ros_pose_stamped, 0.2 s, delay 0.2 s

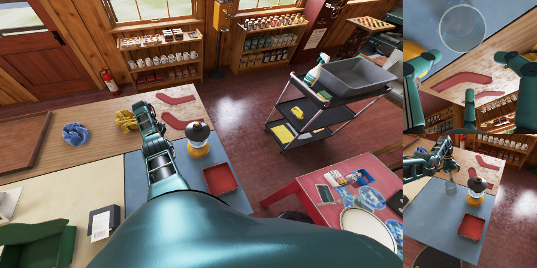R 627 63 1006, 28 2 -96, 86 43 26, 92, tips 0 -59 153, 45 26 153, -45 26 153. Camera 99 -22 1710, 55 -18 -81, -31 -95 0
pose: {position: {x: 0.6270, y: 0.0626, z: 1.0059}, orientation: {x: 0.526, y: 0.839, z: 0.085, w: 0.112}}
gripper: {position: 0.0916}
thumb: {thumb_x: 0.0000, thumb_y: -0.0587, thumb_z: 0.1529}
index: {index_x: 0.0449, index_y: 0.0259, index_z: 0.1528}
middle: {middle_x: -0.0448, middle_y: 0.0259, middle_z: 0.1528}

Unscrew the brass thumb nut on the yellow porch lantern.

pose: {position: {x: 0.6624, y: 0.0111, z: 1.0588}, orientation: {x: 0.401, y: 0.899, z: 0.078, w: 0.156}}
gripper: {position: 0.0584}
thumb: {thumb_x: 0.0000, thumb_y: -0.0446, thumb_z: 0.1529}
index: {index_x: 0.0277, index_y: 0.0163, index_z: 0.1529}
middle: {middle_x: -0.0277, middle_y: 0.0163, middle_z: 0.1529}
